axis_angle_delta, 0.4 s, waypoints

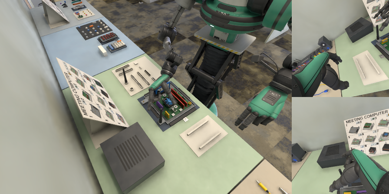R 555 49 155, 39 66 -64, 87 -49 2, 71, tips 16 -12 123, 15 106 124, 6 43 77, -10 41 66, -21 39 59. L 413 329 212, 0 -1 -100, -100 1 0, 68, tips 15 -5 125, 23 -88 126, 6 -89 126, -10 -40 66, -21 -39 59. Base. Camera 846 295 703, -39 -47 -79, -72 69 -5

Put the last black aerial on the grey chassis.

right position: -0.4 -3.3 0.2; rotation: -0.88 0.08 0.48 5.8; gripper: 5.4; thumb: -0.1 1.3 0.1; index: 0.0 -1.2 0.1; middle: 0.0 0.1 -0.2; ring: 0.0 0.0 0.0; little: 0.0 0.0 0.0
left position: 0.0 0.0 0.0; gripper: 6.8; thumb: 0.0 0.0 0.0; index: 0.0 0.0 0.0; middle: 0.0 0.0 0.0; ring: 0.0 0.0 0.0; little: 0.0 0.0 -0.1
